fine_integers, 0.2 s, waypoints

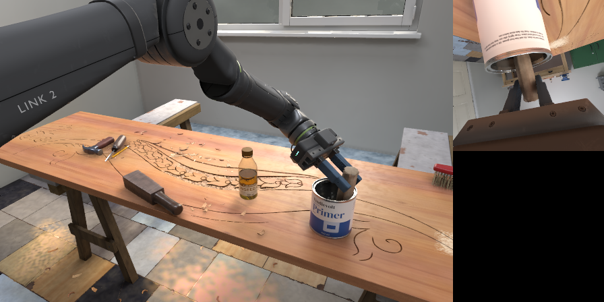R 659 331 729, 37 -79 -49, 90 43 0, 30. Camera 301 -164 1098, 18 87 -45, 97 -23 -6
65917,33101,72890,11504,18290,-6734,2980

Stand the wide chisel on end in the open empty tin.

65918,33002,72784,11507,18289,-6726,1987
